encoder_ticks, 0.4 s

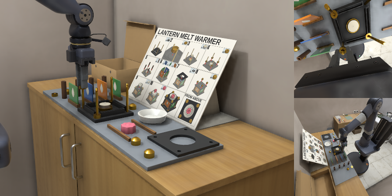R joints -4 21 101 0 58 3, 431 25 110, 0 0 -100, 0 -100 0, 23. Torso joints 530. Base. Camera -37 -1075 414, 53 80 -29, 84 -55 1
2007,2286,3195,2051,2711,2087,23,530,0,0,2048

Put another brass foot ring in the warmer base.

2006,2347,3230,2052,2613,2087,13,530,0,0,2048
